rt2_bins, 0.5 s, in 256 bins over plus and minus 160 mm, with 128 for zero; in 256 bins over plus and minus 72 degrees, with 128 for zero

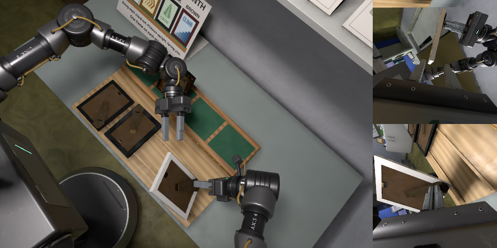R 471 -276 172, -49 59 -64, 63 -27 -73, 2. L 484 -118 266, -60 -76 -22, 50 -58 64, 46. Base. Camera 309 -300 1108, 26 21 -94, 77 -63 8

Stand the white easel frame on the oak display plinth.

0 128 128 128 128 128 128 254 111 111 119 125 122 129 149 128 128 128
